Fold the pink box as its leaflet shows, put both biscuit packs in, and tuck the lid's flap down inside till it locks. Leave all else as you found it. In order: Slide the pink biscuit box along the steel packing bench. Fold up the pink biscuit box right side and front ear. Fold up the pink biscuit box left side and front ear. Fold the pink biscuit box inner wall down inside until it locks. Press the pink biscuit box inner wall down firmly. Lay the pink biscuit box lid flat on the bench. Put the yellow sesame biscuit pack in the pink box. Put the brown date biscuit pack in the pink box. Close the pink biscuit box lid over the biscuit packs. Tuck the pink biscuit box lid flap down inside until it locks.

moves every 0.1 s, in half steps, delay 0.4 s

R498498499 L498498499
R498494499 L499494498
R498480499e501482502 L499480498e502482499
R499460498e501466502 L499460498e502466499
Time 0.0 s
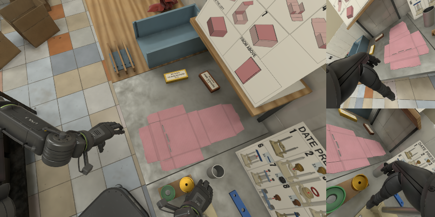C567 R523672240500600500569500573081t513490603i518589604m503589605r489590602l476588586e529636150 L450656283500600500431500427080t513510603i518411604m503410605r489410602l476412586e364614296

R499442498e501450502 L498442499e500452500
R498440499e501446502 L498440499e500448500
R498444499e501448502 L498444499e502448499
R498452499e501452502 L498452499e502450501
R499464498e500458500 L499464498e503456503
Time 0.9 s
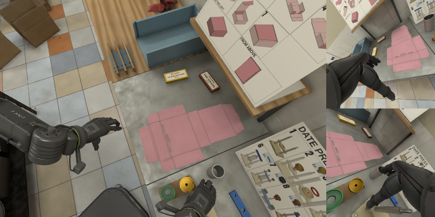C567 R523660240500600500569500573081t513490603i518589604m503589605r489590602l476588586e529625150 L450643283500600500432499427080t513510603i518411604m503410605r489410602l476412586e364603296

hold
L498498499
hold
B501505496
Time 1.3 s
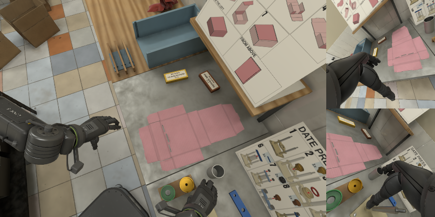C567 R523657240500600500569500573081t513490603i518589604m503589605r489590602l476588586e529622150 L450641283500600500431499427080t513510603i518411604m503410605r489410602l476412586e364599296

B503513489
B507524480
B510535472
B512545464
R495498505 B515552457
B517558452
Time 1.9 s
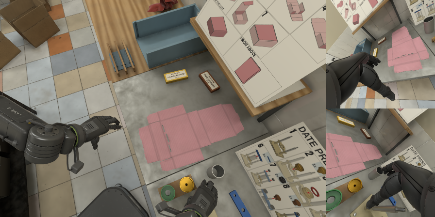C567 R523657239500600500569500572081t513490603i518589604m503589605r489590602l476588586e528622150 L451641283499600500431500428080t513510603i518411604m503410605r489410602l476412586e364599298

B519563448
B520567445
B521568443
B520568444
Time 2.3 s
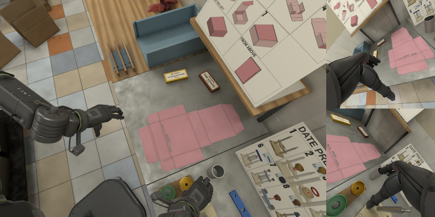C567 R519657243500600500576500565081t513490603i518589604m503589605r489590602l476588586e516622154 L451641294500600500424500435080t513510603i518411604m503410605r489410602l476412586e367599317

B519566446
B518562449
B517556453
B515549459
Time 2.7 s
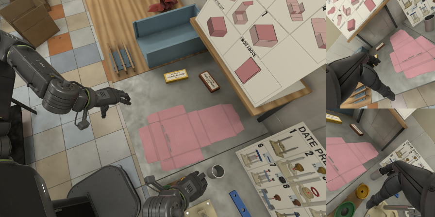C567 R515657250500600500586500551081t513490603i518589604m503589605r489590602l476588586e493622163 L457641312500600500414500449080t513510603i518411604m503410605r489410602l476412586e379599352

B512541466
B508531474
B505521483
B503510492
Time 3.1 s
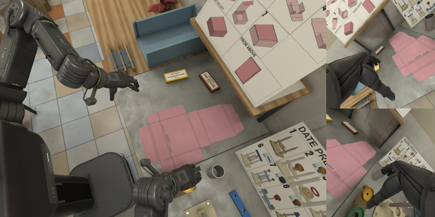C567 R512657255500600500592500539081t513490603i518589604m503589605r489590602l476588586e482622170 L462641324500600500408500461080t513510603i518411604m503410605r489410602l476412586e389599371

hold
hold
hold
hold
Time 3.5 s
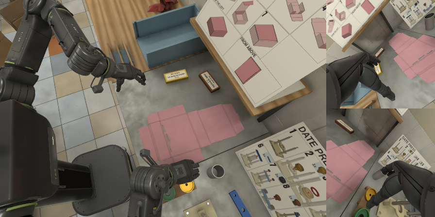C567 R510657259500600500595500532081t513490603i518589604m503589605r489590602l476588586e473622176 L467641331499600500405499468080t513510603i518411604m503410605r489410602l476412586e397599383

hold
hold
R494502502501496502500
R489510507502490506500e502518501
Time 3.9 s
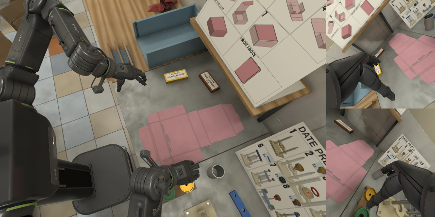C567 R511657258500600500595500531081t513490603i518589604m503589605r489590602l476588586e473622176 L467641331499600500405500469080t513510603i518411604m503410605r489410602l476412586e397599384

R481520515505480511500e501532502
R475528523508470514500e501548504
R468536529513462517500e495562497
R463540532518454520500e490576494
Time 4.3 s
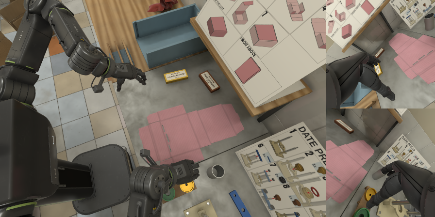C567 R511657259500600500595500532081t513490603i518589604m503589605r489590602l476588586e473622176 L467641331500600500405500469080t513510603i518411604m503410605r489410602l476412586e397599384

R461540531526450520500e484582496
R462540527531448517500e474594488
R465538517538450513500e463600485
R473536507543454507500e451602480
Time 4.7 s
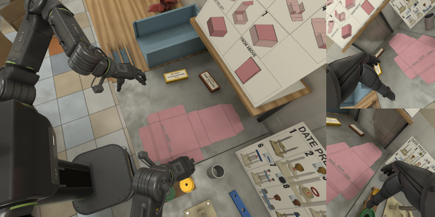C567 R507662262492600503589506546081t513490603i518589604m503589605r489590602l476588586e473628176 L467641331499600500405499469080t513510603i518411604m503410605r489410602l476412586e397600384

R483534492548462500500e440600475
R496532478548472494500e430594471
R505532464546482488500e422586469
R513532449543492482500e417574468
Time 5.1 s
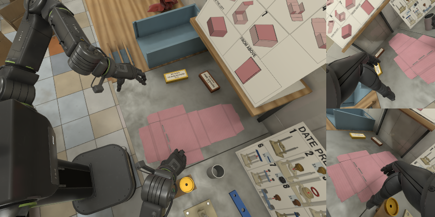C567 R500668268479597514571505571081t513490603i518589604m503589605r489590602l476588586e470643175 L467641331500600500405500469080t513510603i518411604m503410605r489410602l476412586e397599384

R521532437538500478500e415562467
R524532427531506475500e417550466
R524530425524510475500e424536470
R522528428517512477500e433526472
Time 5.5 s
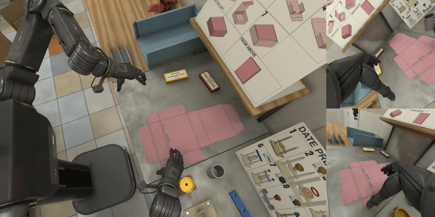C567 R499674265477589538555480581081t513490603i518589604m503590605r489590602l476588586e455662169 L467641331500600500405500469080t513510603i518411604m503410605r489410602l476412586e397599384

R518524435511514480500e442518478
R515520446506512484500
R509512463503508489500
hold
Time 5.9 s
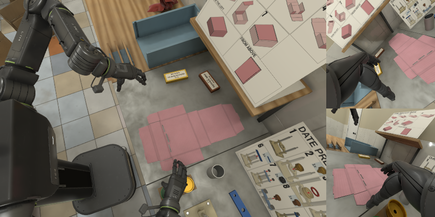C567 R503678255488584553553460575081t513490603i518589604m503590605r489590602l476588586e445668164 L467641331500600500405499469080t513510603i518411604m503410605r489410602l476412586e397599384

R500502492499502498500
hold
hold
hold
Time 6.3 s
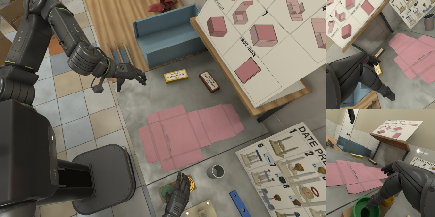C567 R507682245501581558553450568081t513490603i518589604m503590605r489590602l476588586e436670161 L467641331500600500405500469080t513510603i518411604m503410605r489410602l476412586e397599384

hold
hold
R496496501
hold
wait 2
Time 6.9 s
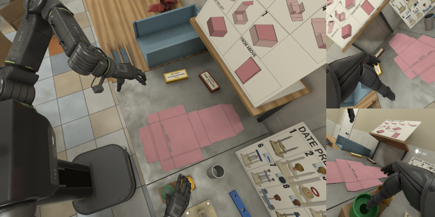C567 R507682245502581558553450568081t513490603i518589604m503590605r489590602l476588586e435670160 L467641331499600500405500469080t513510603i518411604m503410605r489410602l476412586e397599384

hold
L503500495499502498500
L515502488499508498500e518510497
L533506475498516494500e534524495
L551510460498524492500e550536493
L566516443495530487500e563550488
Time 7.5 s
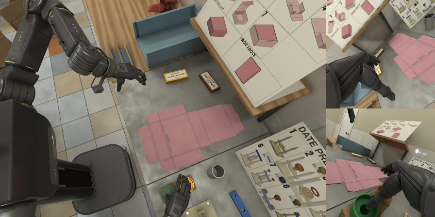C567 R506682245502581558553450568081t513490603i518589604m503590605r489590602l476588586e435670160 L467641331500600500405500469080t513510603i518411604m503410605r489410602l476412586e397599384

L579520430492536484500e574570483
L588526419487540481500e579590477
L593532412482542478500e579618471
Re502500501 L596538411477538475500e573636462
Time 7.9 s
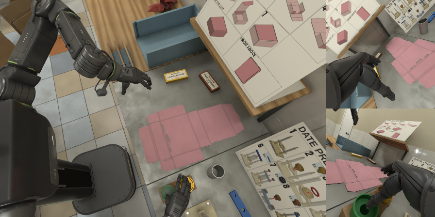C567 R506682245502581558553450568081t513490603i518589604m503590605r489590602l476588586e435670160 L475643325503600499402503480080t513510603i518411604m503410605r489410602l476412586e405604382

L594544417474532472500e561654455
L591552430472524472500e544664447
L584562451470516473500e525668440
L577574471471506477500e506668434
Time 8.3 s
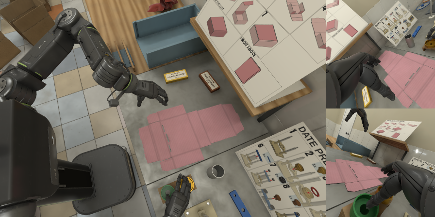C567 R507682245502581558553450568081t513490603i518589604m503590605r489590602l476588586e435670160 L488647312511599490401511500080t513510603i518411604m503410605r489410602l476412586e415615379

L566586491472498480500e488662431
L553594507478490485500e473648430
L540598518481486491500e464628433
L527594524486484493500e461604440
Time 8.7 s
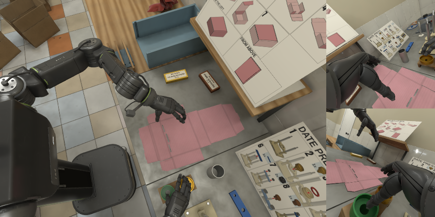C567 R507682245502581558553450568081t513490603i518589604m503590605r489590602l476588586e435670160 L504655300522594473404526511080t513510603i518411604m503410605r489410602l476412586e424640371

L517582525491486496500e464580451
L507562519495490497500e474554463
L501536512498494499500e484532479
hold
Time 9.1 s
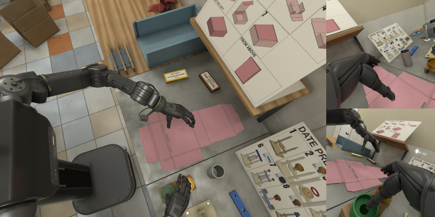C567 R507682245502581558553450568081t513490603i518589604m503590605r489590602l476588586e435670160 L514670301530587462406533503080t513510603i518411604m503410605r489410602l476412586e421665360

L499504502500498500500
hold
hold
hold
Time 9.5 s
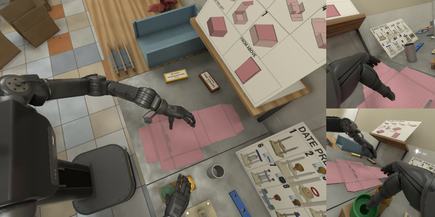C567 R507682245502581558553450568081t513490603i518589604m503590605r489590602l476588586e435670160 L516680304533586460406534497080t513510603i518411604m503410605r489410602l476412586e416675353

hold
hold
L496498501
L494498502
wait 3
L499508502t500498501i500502501m500503500r500503500l500502501
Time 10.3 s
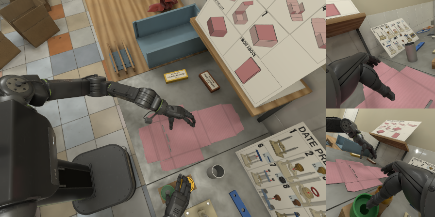C567 R507682245502581558553450568081t513490603i518589604m503590605r489590602l476588586e435670160 L516680304533586461406534496080t513510603i518411604m503410605r489410602l476412586e416676353

L501518502t500495501i500505501m500505500r500505500l500503502
L501526502t500496501m500505500r500505500
L502528501t500495500i500505500m500505500r500505500
L502530501t500494500i500505500m500505500r500505500l500503502
L502530501i500505500m500505500r500505500l500504502
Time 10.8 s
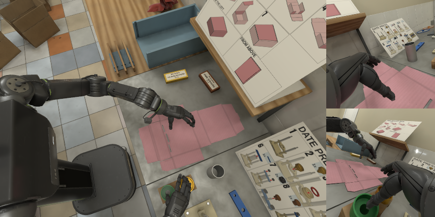C567 R507682245502581558553450568081t513490603i518589604m503590605r489590602l476588586e435670160 L516680304533586461406534496080t513510603i518411604m503411605r489410602l476413586e416676353

L501530502t500494500i500505500m500505500r500505500
L501528502t500494500i500505500m500505500r500505500l500503501
L502528501t500494500i500505500m500505500r500505500l501503501
L503530503t500494500i500505500m500505500r500505500
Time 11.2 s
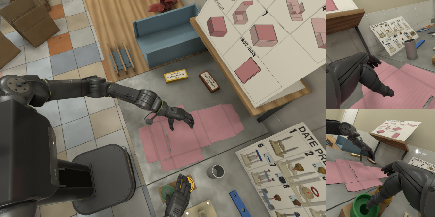C567 R507682245502581558553450568081t513490603i518589604m503590605r489590602l476588586e435670160 L516685304533586461406534496073t513503604i518418605m503417605r490417602l476415588e415678352

L502530501t500494500i500505500m500505500r500505500l500505502
L501530502t500495500i500505500m500505500r500505500l500510502
L501528502t500495500i500505500m500505500r500505500
L502526501t500495500i500505500m500505500r500505500
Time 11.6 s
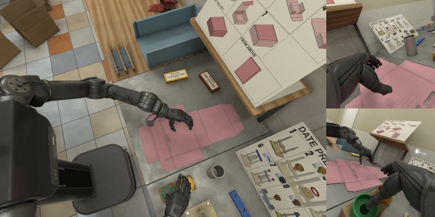C567 R507682245502581558553450568081t513490603i518589604m503590605r489590602l476588586e435670160 L517691304533586461406534496058t513496604i518425605m503424605r490424602l477421590e414679351

L502522501t500496500i500505500m500505500r500505500l500504500
L501516502t500496500i500505500m500505500r500505500l500504500
L499514502t500496500i500505500m500505500r500505500l500504500
L499514502i500505500m500505500r500505500l500504500
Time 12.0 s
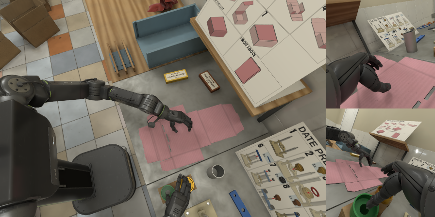C567 R507682245502581558553450568081t513490603i518589604m503590605r489590602l476588586e435670160 L518696304533586461406534496046t513490604i517431605m504430605r490430602l477430592e413680350

L498518501t500496500i500505500m500505500r500505500l500504500
L496522501t500496500i500505500m500505500r500505500l500504500
L496518501i500505500m500505500r500505500l500504500
Lt499497500i500505500m500505500r500505500l500504500
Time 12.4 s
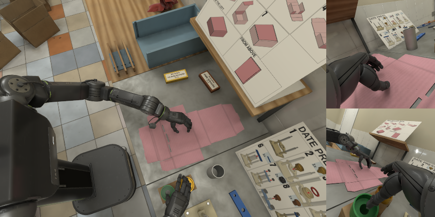C567 R507682245502581558553450568081t513490603i518589604m503590605r489590602l476588586e435670160 L518699304533586461406534496035t513485604i517437605m504436605r490436602l477435592e413681349

Lt498498501i500505500m500505500r500505500l500505500
Li500505500m500505500r500505500l500505500
Lt497500501i500505500m500505500r500505500l500505500
Lt497499501i500505500m500505500r500505500l500506500
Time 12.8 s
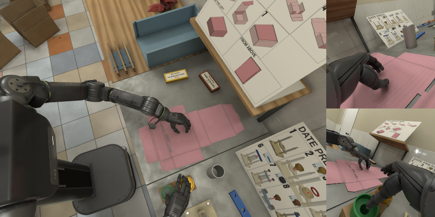C567 R506682245502581558553450568081t513490603i518589604m503590605r489590602l476588586e435670160 L518701305533586461406534496025t514479604i517442605m504441605r490441602l477439592e413681349

Lt497499501i500505500m500505500r500505500l500506500
Lt497498501i500505500m500505500r500505500l500506500
Lt497498501i500506500m500505500r500505500l500506500
Lt497497500i500506500m500505500r500506500l500506500
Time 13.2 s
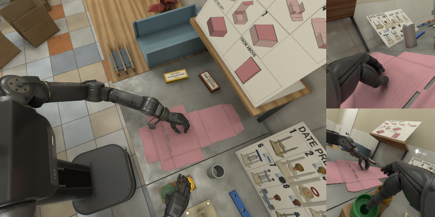C567 R506682245502581558553450568081t513490603i518589604m503590605r489590602l476588586e436670160 L518702305533586461406534496013t516474604i517448605m504447605r490447602l477445592e413681349

Lt497495500m500505500r500506499
Lt498495500
Lt499495500r500505499
Lt501493498i500504499m500502499
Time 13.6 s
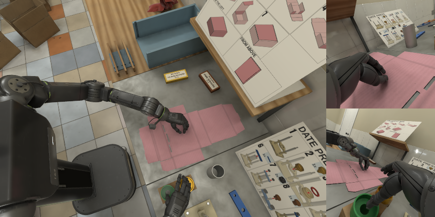C567 R506682245502581558553450568081t513490603i518589604m503590605r489590602l476588586e435670160 L518702305533586461406535496003t515470605i517455606m504454605r490452603l476453592e413681349

Lt502480491i499511495m500505497
Lt503475487i498514493m500507496
Lt505469482i498518491m501509495
Lt506469481i497519490m501509495
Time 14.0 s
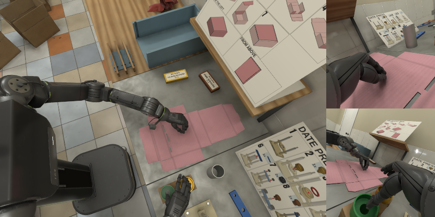C567 R506682245502581558553450568081t513490603i518589604m503590605r489590602l476588586e435670160 L518702304534586461406535497000t512467605i518457606m504458606r489453603l476456592e413681349

Lt505475483 B493502500
Lt506480486 B482505500
B468509500
B456512500
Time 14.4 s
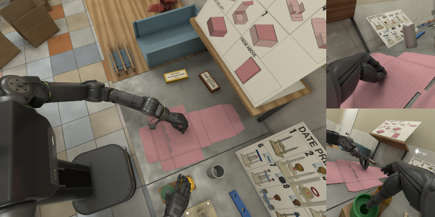C567 R506682245502581558553450568081t513490603i518589604m503590605r489590602l476588586e435670160 L518701304534586461406535497000t512457601i519461604m502460604r489453603l476456592e413681349

B446515500
B440517500
B437518500
B438517500
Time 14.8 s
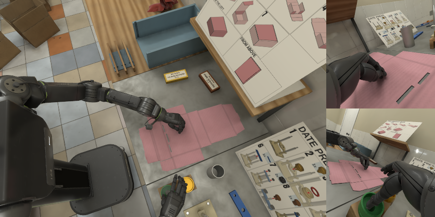C567 R498683244502581558553450568081t513490603i518589604m503590605r489590602l476588586e423670159 L510702304534586461407535497000t512452599i518462604m504461604r489448605l476456592e400682349

Lr502510496 B442516500
B448514500
B457512500
Lt504485490i498513494m500506497r500505498 B469508500
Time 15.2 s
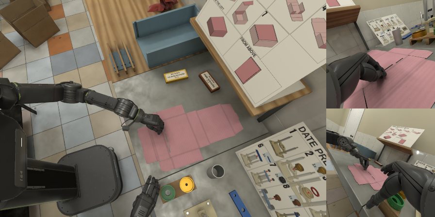C567 R472682243502581558553450568081t513490603i518589604m503590605r489590602l476588586e397670158 L483702303534586461406535497000t512452599i518462604m504461604r489451604l476456592e375682347

Lt503489494i498510496m500504498r500503499 B483505500
Lt502494497i499507497m499503499
Lt501502501i499503499m499500500r500501500
Lt501506503i498501500m499498501r500499500
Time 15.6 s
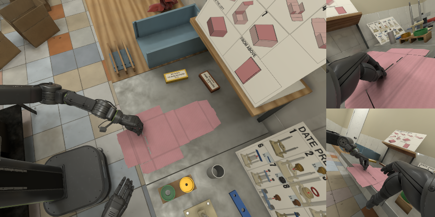C567 R452682242502581558553450568081t513490603i518589604m503590605r489590602l476588586e382670158 L464702302533586461406535497000t512452599i518462604m504461604r490457602l476456592e359681346

Lt501507503i498500500
Lt501506502
Lt501506502
Lt501505502i499502499m500497502
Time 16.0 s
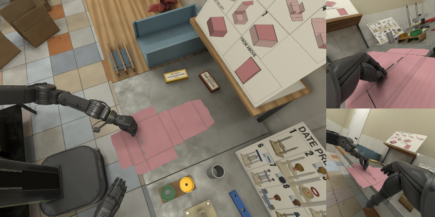C567 R448682242502581558553450568081t513490603i518589604m503590605r489590602l476588586e377670157 L460702301533586461406535497000t512454600i520461605m504463603r490460601l476456592e354681346

Lt501502502i499504499m500498502
Lt502501500i499504498m500498501
Lt502499500i499505498m500499501
Lt501503502i499503499m500497502
Lt502501501i499504499m500498502
L499500502t501502501
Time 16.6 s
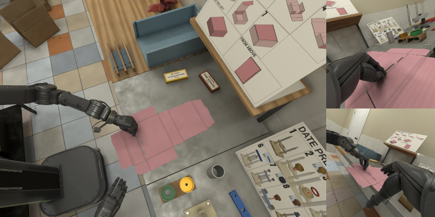C567 R448682242502581558553450568081t513490603i518589604m503590605r489590602l476588586e377670157 L460702301533586461406534496000t512455601i518459605m504463603r490460601l476456592e354682346

Lt501505502i499502499m500497502r499497501
Lt501503502i499503499
Lt502496498i498507497m500499500r500499501
L498500501t502494497i498508497m500500501r500499501
Lt502499499i498506498m500499501r500499501
Lt502495497i498508496m500501500
Lt502498499i499506497m500499500
Lt503492496i499509496m500501500r500499500
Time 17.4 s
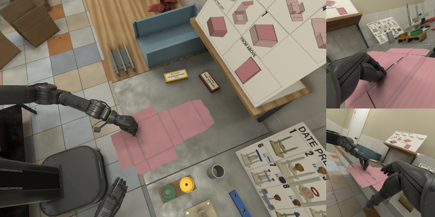C567 R448682242502581558553450568081t513490603i518589604m503590605r489590602l476588586e377670157 L460702302533586461406534496000t512454601i518459605m504462603r490459601l476456592e354682346

L498494501t504489494i499511495m501502499r500501500
L498478501t504488493r500501500
L498466501t504487493i498512495r500501500
L499470502t503487492i498512494m500502499
Lt503486492i498513494m500503499r500501500
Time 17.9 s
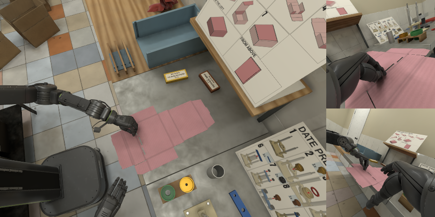C567 R448682242502581558553450568081t513490603i518589604m503590605r489590602l476588586e377670157 L460702302533586461406534496000t512454600i518460605m503462603r490459601l476456592e354682346

Lt504485491i498514493
Lt505484490
Lt504485491r500501500
Lt505483490i498514493
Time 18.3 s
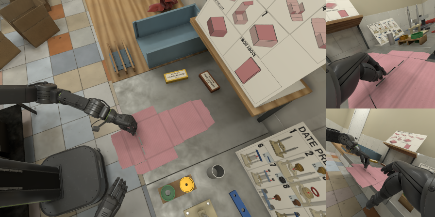C567 R448682242502581558553450568081t513490603i518589604m503590605r489590602l476588586e377670157 L460698302533586461406534496000t512454600i518460605m504464602r490460601l476456592e355681347

Lt505481487i498515492m500502499r500501499
hold
Lt505484490i498513493m500501500
Lt506482488i498514492m501502499 B505498500
Lt506482487i498514492 B517495500
L500500500t506481487m501503499 B531491500
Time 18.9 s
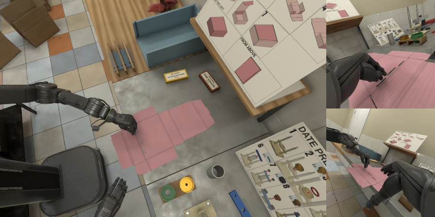C567 R448682242502581558553450568081t513490603i518589604m503590605r489590602l476588586e377670157 L460698302533586461406534496000t511452599i518462604m503465601r490462600l476456592e355681347

B542489500
B545488500
B541489500
B529491500
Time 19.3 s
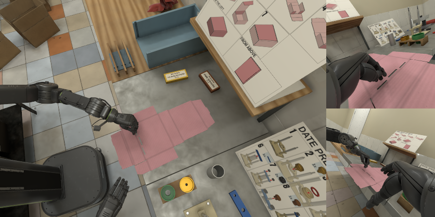C567 R451681242502581558553450568081t513490603i518589604m503590605r489590602l476588586e380670157 L463697302533586461406535496000t512452599i518463603m504466600r490462600l476456592e358680347

B514495500
hold
hold
hold
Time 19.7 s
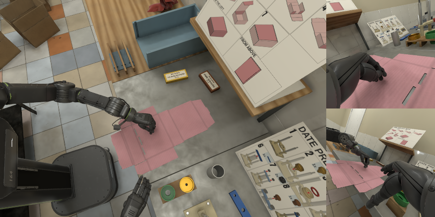C567 R472683243501581558553450568081t513490603i518589604m503590605r489590602l476588586e398670158 L483698303532586461406534496000t512452599i518464603m504467601r490462600l476456592e376680348

hold
hold
hold
hold
